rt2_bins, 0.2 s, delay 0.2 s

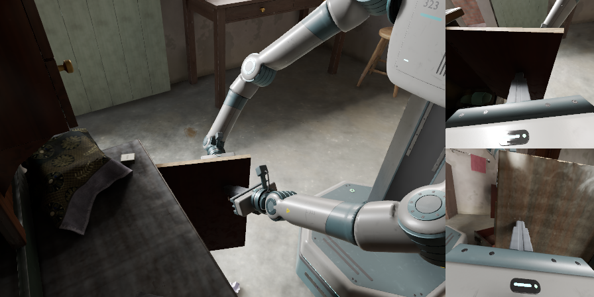R 511 -294 499, 33 94 0, 94 -33 0, 0. L 532 -247 551, 9 -86 -51, -100 -10 0, 0. Camera 894 341 1268, -39 -68 -62, -86 50 0

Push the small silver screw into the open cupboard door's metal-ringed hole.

0 126 123 128 128 128 128 254 128 128 128 128 128 128 254
